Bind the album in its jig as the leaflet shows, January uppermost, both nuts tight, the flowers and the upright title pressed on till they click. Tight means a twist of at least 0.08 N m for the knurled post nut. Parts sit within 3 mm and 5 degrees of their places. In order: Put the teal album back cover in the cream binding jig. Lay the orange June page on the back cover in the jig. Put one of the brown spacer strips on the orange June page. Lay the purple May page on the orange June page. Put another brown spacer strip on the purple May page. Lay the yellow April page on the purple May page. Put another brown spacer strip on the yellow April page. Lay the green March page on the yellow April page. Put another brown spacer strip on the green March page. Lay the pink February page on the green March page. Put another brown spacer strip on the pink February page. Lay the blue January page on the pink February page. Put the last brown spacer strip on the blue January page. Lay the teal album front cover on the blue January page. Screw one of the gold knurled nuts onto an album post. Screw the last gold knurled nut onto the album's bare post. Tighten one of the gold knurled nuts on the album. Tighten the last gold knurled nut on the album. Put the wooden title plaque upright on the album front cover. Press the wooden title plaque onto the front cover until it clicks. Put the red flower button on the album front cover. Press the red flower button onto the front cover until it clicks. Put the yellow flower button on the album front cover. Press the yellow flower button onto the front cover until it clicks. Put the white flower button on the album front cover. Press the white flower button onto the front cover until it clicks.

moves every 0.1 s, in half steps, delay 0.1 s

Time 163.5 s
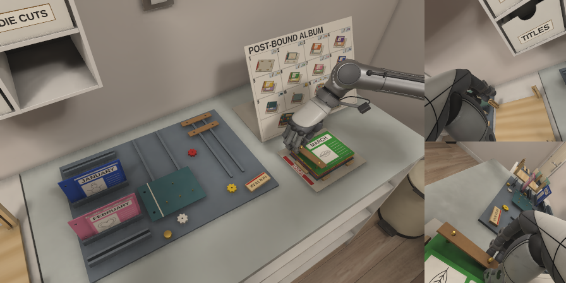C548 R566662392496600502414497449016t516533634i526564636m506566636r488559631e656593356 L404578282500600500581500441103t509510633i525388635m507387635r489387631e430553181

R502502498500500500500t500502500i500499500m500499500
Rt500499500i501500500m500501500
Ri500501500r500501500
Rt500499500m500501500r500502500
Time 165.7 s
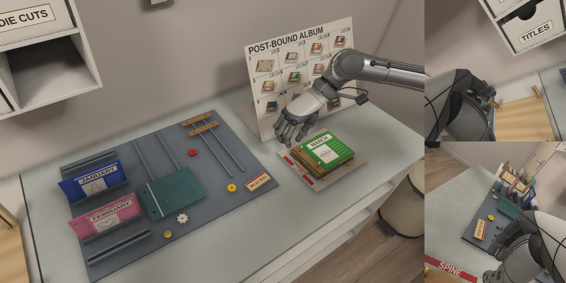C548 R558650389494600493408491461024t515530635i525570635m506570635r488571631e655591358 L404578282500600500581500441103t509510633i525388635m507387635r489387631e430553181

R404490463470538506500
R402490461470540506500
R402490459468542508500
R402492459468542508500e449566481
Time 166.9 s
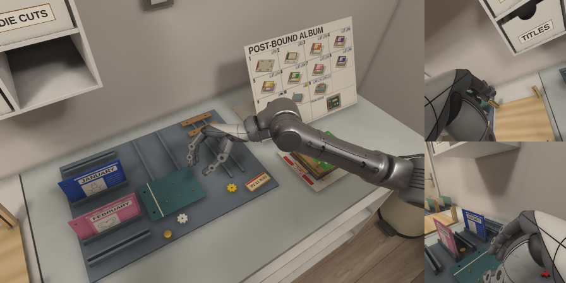C548 R492645360448572453421481558023t515531635i525570635m506570635r488571631e618634335 L404578282500600500581500441103t509510633i525388635m507387635r489387631e430553181

R415498447477540513500e401548375
R425500452481534511500e425524410
R444498463486526509500e449512441
R463500474490518507500e464506460
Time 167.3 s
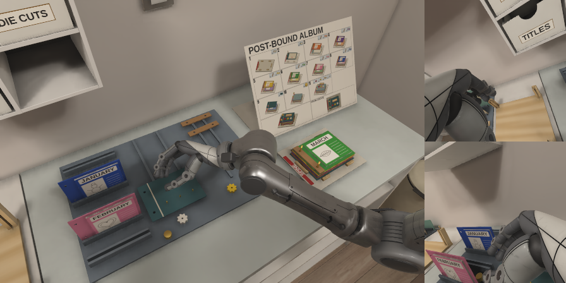C548 R473644349430558459442487581023t515531635i525570635m506570635r488572631e598645311 L404578281500600500581500441103t509510633i525388635m507387635r489387631e430553181

R479500485494510504500e479502479
R492500494498506504500e492500496
R500500498e498500502
R502500500500500500500e498500502
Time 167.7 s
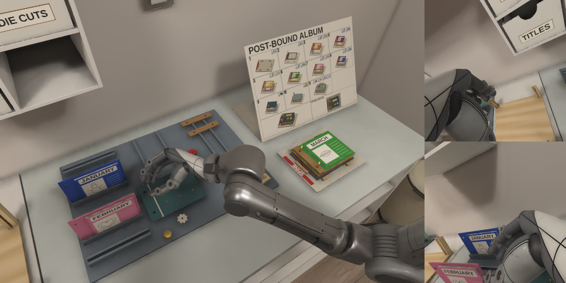C548 R466643346424553463450489586023t515531635i525570635m506570635r488571631e594646306 L404578281500600500581500441103t509510633i525388635m507387635r489387631e430553181

hold
hold
R504498500
hold
R500500498
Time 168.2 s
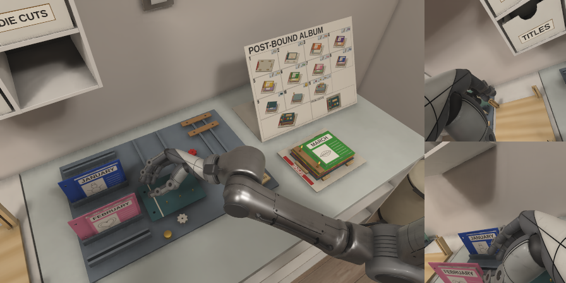C548 R466643345424553463450489586023t515531635i525570635m506570635r488571631e594646306 L404578282500600500581500441103t509510633i525388635m507387635r489387631e430553180

R496502498e496500508
R492504494e497498514
R488508493e493498510
R481512489498500502500e488498509
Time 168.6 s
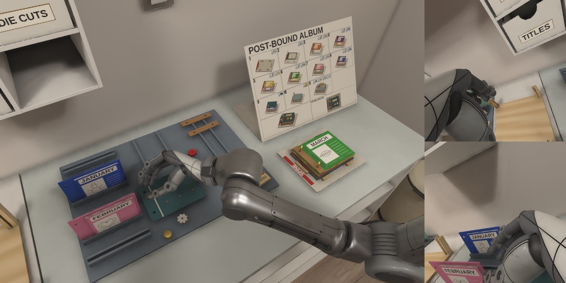C548 R465645345424553463450489586023t515531635i525570635m506570635r488571631e594646307 L404578282500600500581500441103t509510633i525388635m507387635r489387631e430553181

R477514487e489498513
R477514487e487496515
R477516485e487496515
R477516485e485496515
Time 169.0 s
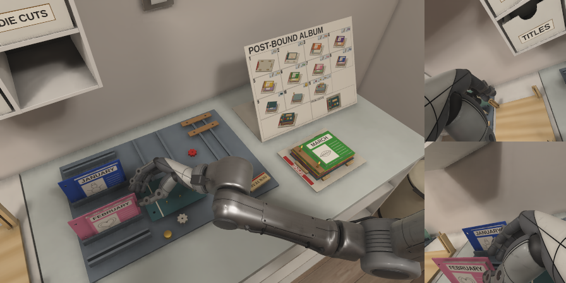C548 R459648342424553462451490586023t515531635i525570635m506570635r488571631e592645309 L404578282500600500581500441103t509510633i525388635m507387635r489387631e430553181

R477514485e485496515
R483512489e487496513
R490508493e491498511
R494504494e492498508
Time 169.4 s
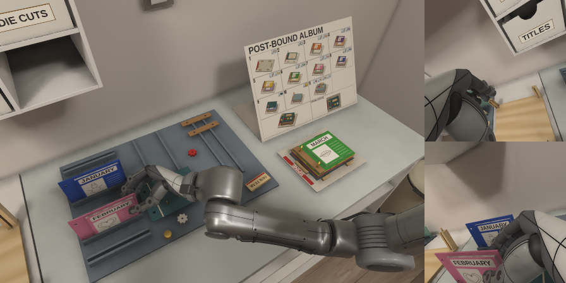C548 R454651339424553463451490586023t515531635i525570635m506570635r488571631e589644312 L404578282500600500581500441103t509510633i525388635m507387635r489387631e430553181

Re494498504
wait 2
Rt501504500i500498501m500497501r500496500
Rt501506500i500497501m500496501r500495500
Rt501506500i500495500m500495500r500495500
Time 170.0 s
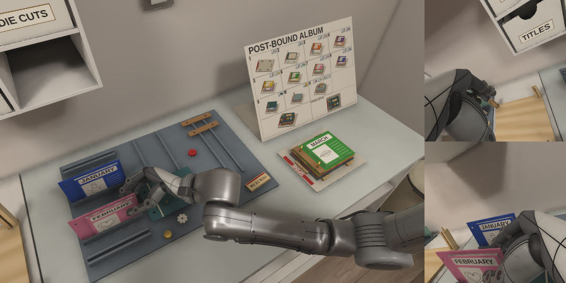C548 R454652339424553462451490586022t515532635i525570635m506570635r488571631e589644312 L404578281500600500581500441103t509510633i525388635m507387635r489387631e430553180

Rt501505500i500493500m500494500r500494500
Rt501505500i500494500m500494500r500495500
Rt501505500i500494500m500494500r500494500
Rt501505500i500493500m500494500r500494500
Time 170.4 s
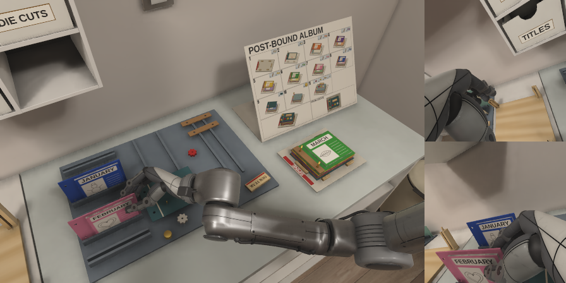C548 R454652339424553462451490586008t517539635i525563636m506562636r488563632e589644312 L404578282500600500581500441103t509510633i525388635m507387635r489387631e430553180

Rt500502499i500498499m500499499r500494500
Rt502516494i498490496m500495497r500495500
Rt504532484i496483491m499491494r501494498
Rt506541477i496476488m499487493r501491496
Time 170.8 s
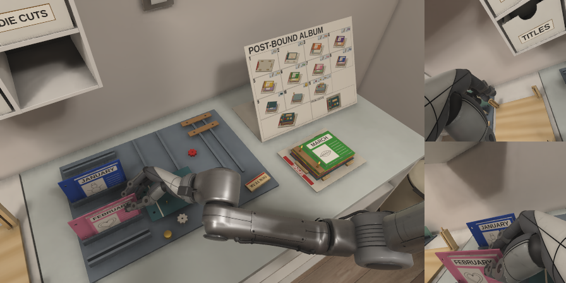C548 R454652339424553463451490586003t517541634i525560636m507560636r488558633e589644313 L404578282500600500581500441103t509510633i525388635m507387635r489387631e430553181

Rt505540477
R504494500t505539478i498476488
R506490502t505539478e501498514
R508482502t505538478e505496522
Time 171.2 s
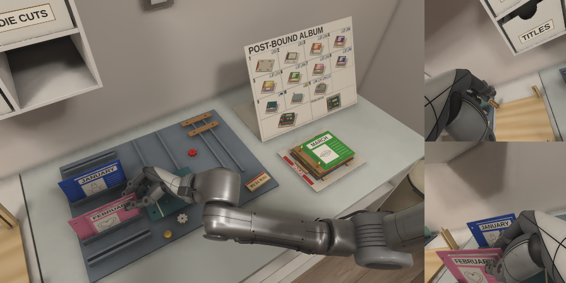C548 R454652339424553463450489586000t517543634i523560635m506559635r489558632e589644313 L404578282500600500581500441103t509510633i525388635m507387635r489387631e430553180

R512474503t505539478r500491496e505496522
R514468505t505539478i497477488m500488494e507496522
R519466509t504538478i497476488e507494524
R525460513t504539478e514492527
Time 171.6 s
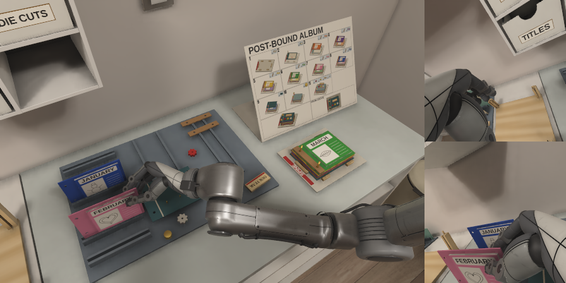C548 R456647340424553463451489586000t517543634i524560635m506559635r489557632e591644317 L404578282500600500581500441103t509510633i525388635m507387635r489387631e430553180

R531454518t504539478e520490533
R539452522t504538478e526490539
R547450525t504538478e532486542
R550450527t504538478e534484542
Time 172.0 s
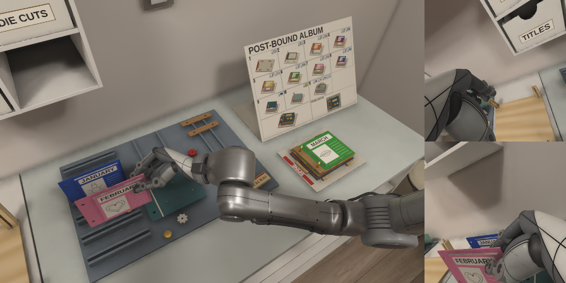C548 R462638343424553463451490586000t517543634i524560636m507559635r489556632e596642323 L404578282500600500581500441103t509510633i525388635m507387635r489387631e430553180

R545450526t504538478e532482542
R537458520t504538478e526484537
R527470515t504538479m499489495e517488525
R516482507t504538479e509492516
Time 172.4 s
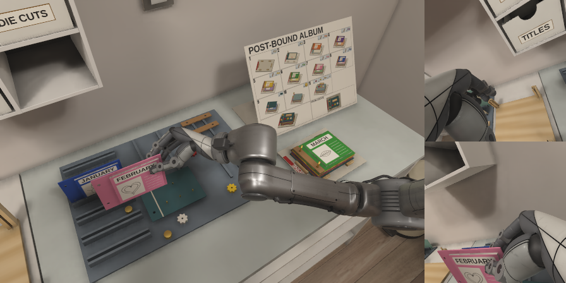C548 R471628349424553463451490586000t517543633i524560635m507558635r489556632e603639331 L404578282500600500581500441103t509510633i525388635m507387635r489387631e430553180

R508492504t504538478e502496508
Rt504538478e498498504
Rt504538478
Rt504538478
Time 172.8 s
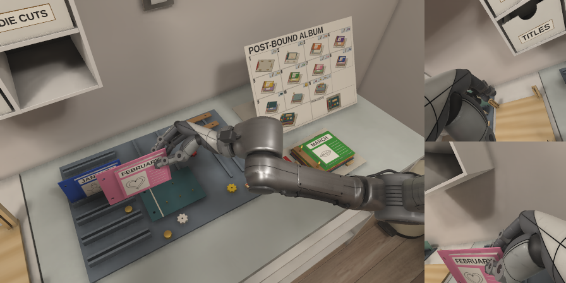C548 R473626350424553463451490586000t517543633i524560635m508558635r489556632e605638333 L404578282500600500581500441103t509510633i525388635m507387635r489387631e430553181

R508498502498500498500t504538479r500492496
R521500509494500496500t504538479
R541502520485500491500t504538479
R562506531477498485500t504538479
R582508542471498480500t504538479
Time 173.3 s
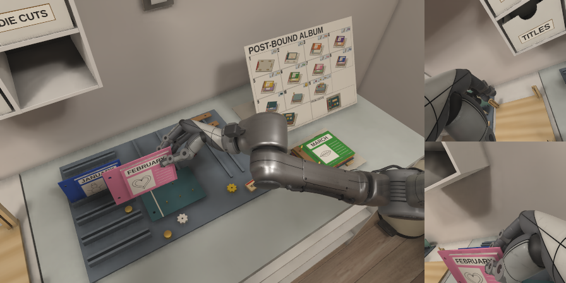C548 R478626352426553460450496587000t517543634i524560635m507558635r488556631e609636336 L404578282500600500581500441103t509510633i525388635m507387635r489387631e430553181

R599512551465498474500t504538479e587424579
R607512554460496472500t504538479
R609512556460496470500t503538479
R607514556460496470500t503538479
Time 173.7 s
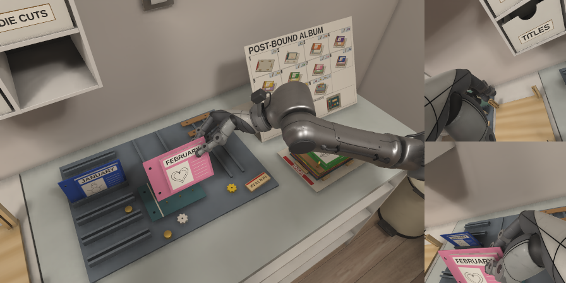C548 R498629361436553444451527583000t517543634i524560636m507558635r488556631e628621351 L404578282500600500581500441103t509510633i525388635m507387635r489387631e430553180

R607514556460496470500t503538479
R609514556460498472500t503538479
R609514554460498472500t503538479e544420528
R611512550463498474500t503538479e533436518
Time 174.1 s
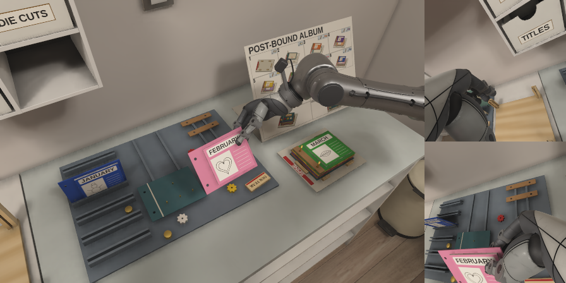C548 R522632373447546428459560569000t517543633i524560636m507558635r488556631e644599361 L404578282500600500581500441103t509510633i525388635m507387635r489387631e430553180

R611512548467498476500t503538479e531448508
R613512544471500480500t503538479
R616514540473502481500t503538479
R616516538475502481500t503538479i496477488
